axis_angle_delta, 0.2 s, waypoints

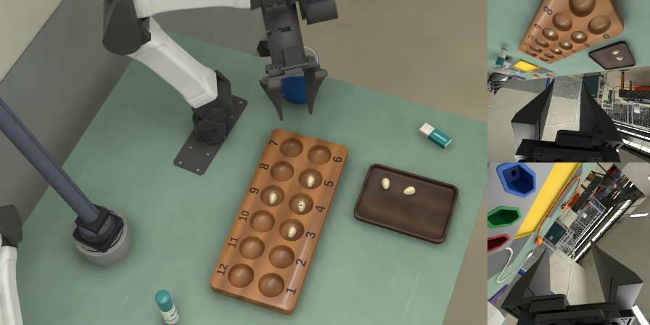R 267 -315 121, 95 17 -25, 3 78 63, 75. L 247 305 168, 47 -56 -68, 76 65 -2, 49. Camera 600 -386 1222, -31 45 -84, 88 46 -8

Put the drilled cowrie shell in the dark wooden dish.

left position: 1.0 -1.2 -1.6; rotation: 0.06 0.31 -0.95 3.6; gripper: 2.8
